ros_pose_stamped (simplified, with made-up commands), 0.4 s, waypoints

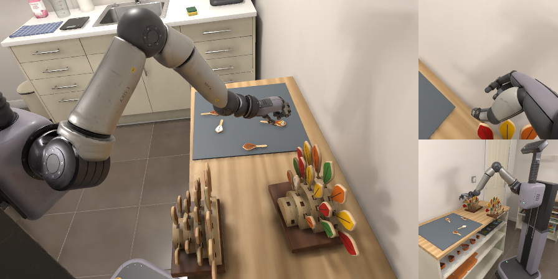R 550 -425 172, 38 -30 -88, 50 -73 47, 24, tips 13 14 105, 13 65 105, 5 37 62, -9 34 55. Base. Camera -118 -606 712, 62 41 -67, 47 -87 -11
pose: {position: {x: 0.5502, y: -0.4250, z: 0.1723}, orientation: {x: 0.919, y: 0.305, z: 0.136, w: 0.209}}
gripper: {position: 0.0236}
thumb: {thumb_x: 0.0129, thumb_y: 0.0144, thumb_z: 0.1045}
index: {index_x: 0.0126, index_y: 0.0646, index_z: 0.1054}
middle: {middle_x: 0.0054, middle_y: 0.0366, middle_z: 0.0619}
ring: {ring_x: -0.0088, ring_y: 0.0342, ring_z: 0.0548}
base: {forward: 0.0000, left: 0.0000, turn_left: 0.000}

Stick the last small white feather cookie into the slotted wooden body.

pose: {position: {x: 0.6344, y: -0.3438, z: 0.1131}, orientation: {x: 0.981, y: 0.080, z: 0.168, w: 0.050}}
gripper: {position: 0.0244}
thumb: {thumb_x: 0.0130, thumb_y: 0.0140, thumb_z: 0.1045}
index: {index_x: 0.0126, index_y: 0.0648, index_z: 0.1054}
middle: {middle_x: 0.0054, middle_y: 0.0369, middle_z: 0.0616}
ring: {ring_x: -0.0088, ring_y: 0.0341, ring_z: 0.0545}
base: {forward: 0.0002, left: 0.0001, turn_left: 0.000}
